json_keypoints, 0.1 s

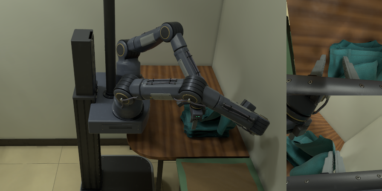R 551 -230 254, -20 95 -25, 59 32 74, 4. L 392 -177 98, 0 10 -99, 1 99 10, 40. Base. Camera 59 -1469 1163, 5 82 -57, 100 -4 3
{"right": {"points": [574.2, -343.9, 284.1, 543.4, -234.2, 244.6, 557.6, -226.4, 262.6]}, "left": {"points": [392.9, -189.6, 217.0, 392.6, -147.4, 100.7, 392.2, -207.0, 94.6]}, "base": [0.0, 0.0, 0.000]}

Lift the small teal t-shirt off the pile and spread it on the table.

{"right": {"points": [571.5, -345.4, 283.1, 542.5, -234.8, 245.0, 556.5, -227.5, 263.0]}, "left": {"points": [393.0, -189.8, 210.1, 392.8, -146.5, 94.2, 392.3, -206.0, 87.4]}, "base": [0.2, 0.0, 0.000]}
